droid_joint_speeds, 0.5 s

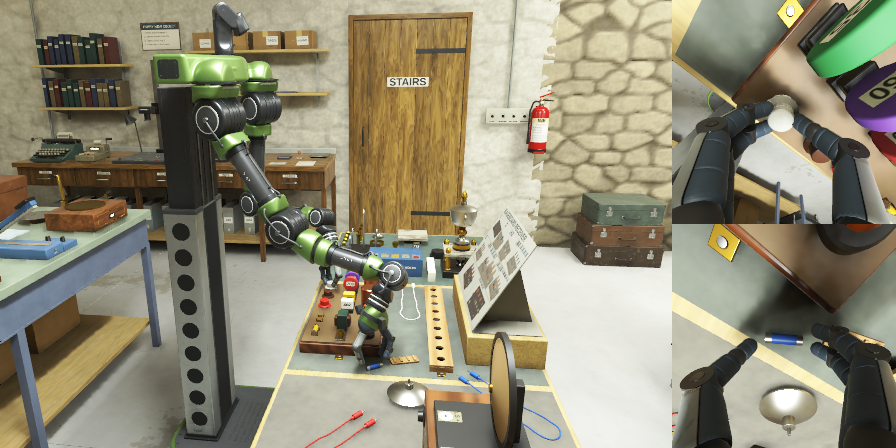R joints 16 29 51 -34 -101 -58, 551 -421 37, 0 0 -100, 74 67 0, 59, tips 0 -39 146, 12 37 147, -12 37 147. L joints -31 -14 109 16 -58 157, 371 15 68, -3 -2 -100, 64 -76 0, 19, tips 0 17 143, 12 -20 145, -12 -19 145. Torso joints 729. Base. Camera 629 -1693 801, -13 95 -29, 99 13 -1

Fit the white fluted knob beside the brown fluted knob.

[0.00, 0.04, -0.15, 0.01, 0.09, 0.06, 0.80, 0.000, 0.025, 0.000, 0.000, -0.025, 0.000, 0.000, -0.025, 0.000, 0.00, 0.01, 0.11, -0.02, -0.11, 0.03, 0.79, 0.000, 0.023, 0.006, 0.000, -0.019, 0.003, 0.000, -0.017, 0.003, 0.000, 0.000, 0.000, 0.000]
